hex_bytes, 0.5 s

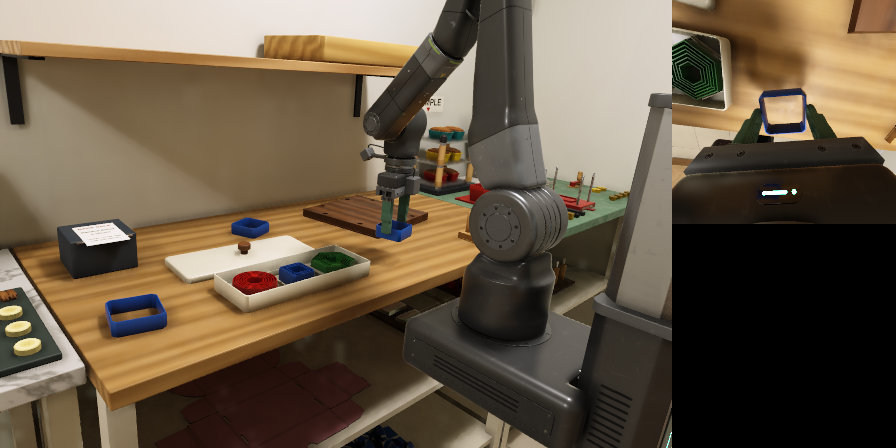R 150 323 1052, 1 100 1, 56 -1 83, 63. Base. Camera 1270, 2 30 95, 100 -6 0

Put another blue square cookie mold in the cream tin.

9E32967758017FE96F766800800800
